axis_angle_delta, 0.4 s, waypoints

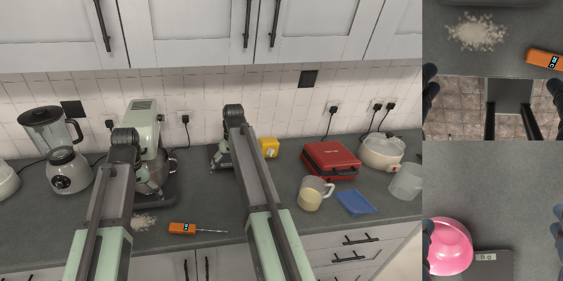R 683 -170 167, 0 0 -100, 0 100 0, 126, tips 0 -75 146, 12 74 147, -12 74 147. L 561 159 175, 1 2 -100, -2 -100 -2, 121, tips 0 70 146, 12 -68 147, -12 -68 147. Camera 48 -11 747, 82 -11 -57, -13 -99 0

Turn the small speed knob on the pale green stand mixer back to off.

right position: 0.0 0.0 0.0
left position: 0.6 -8.1 2.6; rotation: 0.58 -0.32 -0.75 18.2; gripper: 9.1; thumb: 0.0 -1.4 0.0; index: 0.0 1.8 0.0; middle: 0.0 1.8 0.0
